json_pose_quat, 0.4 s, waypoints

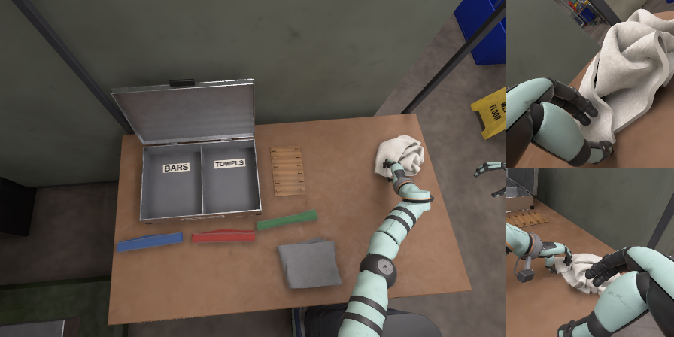R 535 -342 1042, -24 52 -82, 91 42 0, 60, tips 13 3 105, 18 76 105, 3 76 105. L 651 -141 868, 26 0 -96, -96 0 -26, 31, tips 13 -19 104, 18 -63 105, 3 -62 105. Base. Camera 339 402 1891, 34 -4 -94, -9 -100 0
{"right": {"position": [0.535, -0.342, 1.042], "rotation": [0.252, -0.514, -0.804, -0.163], "gripper": 0.060, "thumb": [0.013, 0.003, 0.105], "index": [0.018, 0.076, 0.105], "middle": [0.003, 0.076, 0.105]}, "left": {"position": [0.651, -0.141, 0.868], "rotation": [0.093, -0.699, 0.702, -0.095], "gripper": 0.031, "thumb": [0.013, -0.019, 0.104], "index": [0.018, -0.063, 0.105], "middle": [0.003, -0.062, 0.105]}, "base": [0.000, 0.000, 0.000]}

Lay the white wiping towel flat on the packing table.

{"right": {"position": [0.535, -0.341, 1.042], "gripper": 0.061}, "left": {"position": [0.650, -0.142, 0.865], "rotation": [0.093, -0.700, 0.703, -0.092], "gripper": 0.033, "thumb": [0.013, -0.017, 0.105], "index": [0.018, -0.060, 0.105], "middle": [0.003, -0.058, 0.105]}}
